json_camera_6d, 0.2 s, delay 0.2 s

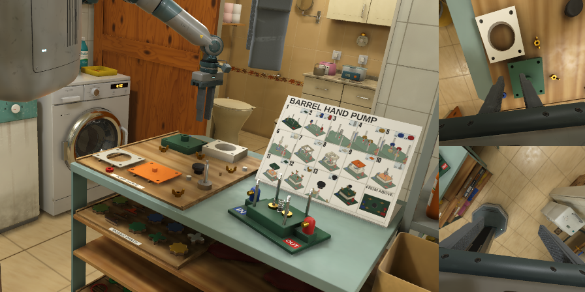R 39 -93 388, -12 94 32, -5 32 -95, 128. L -58 -106 1537, -12 94 31, -59 19 -79, 36. Camera 530, 11 -94 -32
{"right": {"position": [0.039, -0.093, 0.388], "rotation": [0.992, 0.125, -0.008, -0.048, 0.319, -0.946], "gripper": 0.128}, "left": {"position": [-0.058, -0.106, 1.537], "rotation": [0.799, 0.277, -0.533, -0.589, 0.188, -0.786], "gripper": 0.036}}

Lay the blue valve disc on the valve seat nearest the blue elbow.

{"right": {"position": [0.039, -0.093, 0.388], "rotation": [0.992, 0.126, -0.009, -0.049, 0.320, -0.946], "gripper": 0.128}, "left": {"position": [-0.109, -0.098, 1.634], "rotation": [0.820, 0.274, -0.503, -0.560, 0.204, -0.803], "gripper": 0.036}}
